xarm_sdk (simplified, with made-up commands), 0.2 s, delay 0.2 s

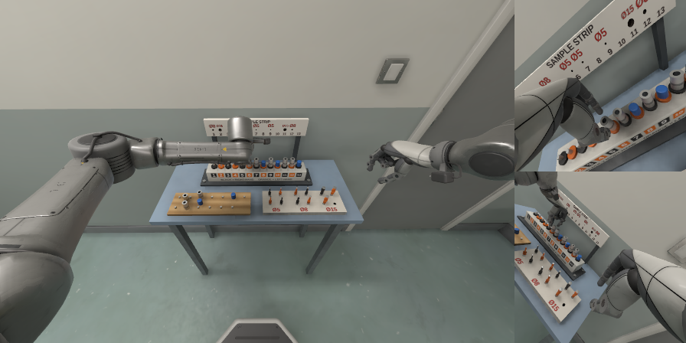R 510 -358 231, 19 7 -98, 92 34 21, 17, tips 15 28 134, 17 73 135, 7 47 80, -11 44 72. L 728 36 116, 4 0 -100, -100 -1 -4, 17, tips 15 -27 134, 16 -74 136, 7 -47 79, -11 -44 71. Base. Head 0 43. Camera 138 -2 594, 72 0 -69, 0 -100 0
right.set_servo_cartesian([510.4, -358.3, 231.2, 168.1, -0.1, 110.1])
right.set_gripper_position(135)
right.move_thumb(14.8, 27.7, 134.1)
right.move_index(16.5, 73.4, 135.1)
right.move_middle(6.6, 47.4, 80.5)
right.move_ring(-11.0, 43.7, 71.5)
left.set_servo_cartesian([728.2, 36.1, 115.8, -177.6, 0.1, -89.5])
left.set_gripper_position(141)
left.move_thumb(14.7, -27.2, 134.1)
left.move_index(16.3, -74.3, 135.5)
left.move_middle(7.1, -47.0, 79.3)
left.move_ring(-10.8, -43.8, 70.9)
base.move(0.0, 0.0, 0.0)
head.move(0.0, 43.4)

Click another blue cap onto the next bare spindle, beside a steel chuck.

right.set_servo_cartesian([510.0, -358.3, 231.3, 168.1, 0.0, 110.1])
right.set_gripper_position(139)
right.move_thumb(14.6, 27.7, 134.2)
right.move_index(15.7, 74.0, 135.4)
right.move_middle(6.5, 47.4, 80.4)
right.move_ring(-11.0, 43.7, 71.9)
left.set_servo_cartesian([666.6, 67.6, 113.2, -177.6, 0.1, -89.6])
left.set_gripper_position(137)
left.move_thumb(14.3, -27.4, 134.0)
left.move_index(16.1, -74.2, 135.5)
left.move_middle(7.0, -46.8, 80.1)
left.move_ring(-10.7, -43.8, 71.0)
head.move(0.0, 43.3)
